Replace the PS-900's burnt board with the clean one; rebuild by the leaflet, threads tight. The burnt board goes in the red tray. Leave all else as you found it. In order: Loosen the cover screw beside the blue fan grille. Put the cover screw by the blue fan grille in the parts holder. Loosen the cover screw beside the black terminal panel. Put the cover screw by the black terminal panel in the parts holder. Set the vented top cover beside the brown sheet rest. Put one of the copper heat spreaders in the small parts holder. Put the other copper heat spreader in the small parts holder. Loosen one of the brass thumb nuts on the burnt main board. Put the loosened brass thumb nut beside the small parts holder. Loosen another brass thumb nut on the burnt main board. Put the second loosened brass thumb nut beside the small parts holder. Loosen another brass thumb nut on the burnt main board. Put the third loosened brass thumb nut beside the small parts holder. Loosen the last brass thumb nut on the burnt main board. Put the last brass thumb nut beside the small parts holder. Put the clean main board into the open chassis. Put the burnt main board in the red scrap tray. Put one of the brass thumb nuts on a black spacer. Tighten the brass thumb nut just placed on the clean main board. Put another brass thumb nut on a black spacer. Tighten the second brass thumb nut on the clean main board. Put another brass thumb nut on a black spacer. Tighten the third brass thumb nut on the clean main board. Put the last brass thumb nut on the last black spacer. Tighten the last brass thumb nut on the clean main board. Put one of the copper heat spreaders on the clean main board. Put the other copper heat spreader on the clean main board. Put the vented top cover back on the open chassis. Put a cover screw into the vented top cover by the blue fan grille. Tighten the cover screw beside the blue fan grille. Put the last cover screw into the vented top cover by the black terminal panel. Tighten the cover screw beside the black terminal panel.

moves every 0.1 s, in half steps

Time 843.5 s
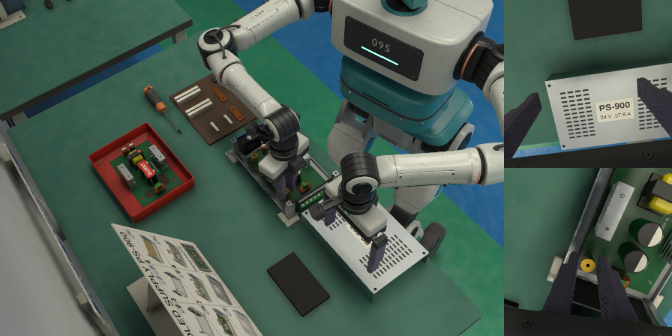C555 R498811448500600500557500582024e460747513 L532782396500600500442500582128e606717403

R500500500500380500500
R500500500500382500500
R500500500500382500500
R500500500500380500500
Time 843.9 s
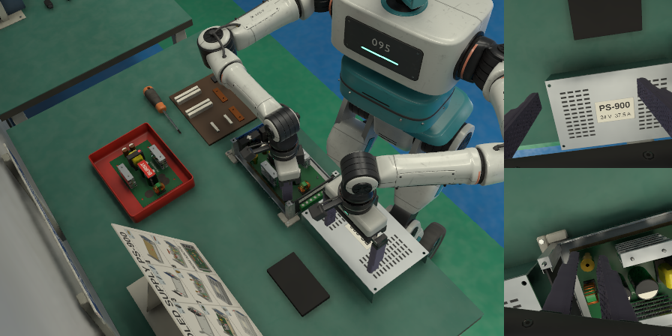C555 R498811448500600500471500596024e460746513 L532782396500600500442500582128e606717403

R500500500500380500500
R500500500501382502500
R500500500501382502500
R500500500500380500500
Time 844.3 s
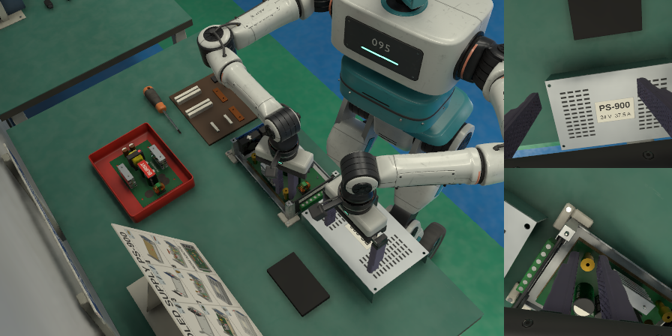C555 R498811448500600500407500537024e460745513 L532782396500600500442500582128e606717403

R500500500500380500500
R500500500500390500476
R500498500500430500500
R500498500500474500500
